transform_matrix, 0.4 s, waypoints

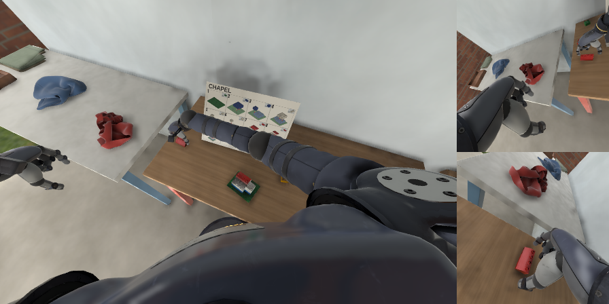R 619 86 55, 0 0 -100, 74 67 0, 54, tips 15 -1 125, 15 94 126, 6 44 74, -10 40 66, -22 39 59. L 398 369 319, 0 1 -100, -100 0 0, 40, tips 15 -9 124, 15 -84 126, 6 -43 74, -10 -40 66, -21 -39 59. Base. Head -17 60. Camera 114 -19 706, 48 -15 -87, -29 -96 0
right matrix: -0.671 0.742 -0.003 0.619 0.742 0.671 -0.001 0.086 0.001 -0.003 -1.000 0.055; gripper: 0.054; thumb: 0.015 -0.001 0.125; index: 0.015 0.094 0.126; middle: 0.006 0.044 0.074; ring: -0.010 0.040 0.066; little: -0.022 0.039 0.059
left matrix: 0.000 -1.000 -0.001 0.398 -1.000 0.000 0.007 0.369 -0.007 0.001 -1.000 0.319; gripper: 0.040; thumb: 0.015 -0.009 0.124; index: 0.015 -0.084 0.126; middle: 0.006 -0.043 0.074; ring: -0.010 -0.040 0.066; little: -0.021 -0.039 0.059
base: 0.000 0.000 0.000
head: -0.299 1.049

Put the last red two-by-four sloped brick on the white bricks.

right matrix: -0.690 0.724 -0.003 0.628 0.724 0.690 -0.002 0.094 0.001 -0.004 -1.000 0.036; thumb: 0.015 0.000 0.125; little: -0.021 0.039 0.059
left matrix: 0.000 -1.000 -0.002 0.398 -1.000 0.000 0.007 0.369 -0.007 0.002 -1.000 0.318; thumb: 0.015 -0.009 0.125; index: 0.015 -0.085 0.126; ring: -0.010 -0.040 0.065; little: -0.021 -0.039 0.058
base: 0.000 0.000 0.001
head: -0.296 1.048
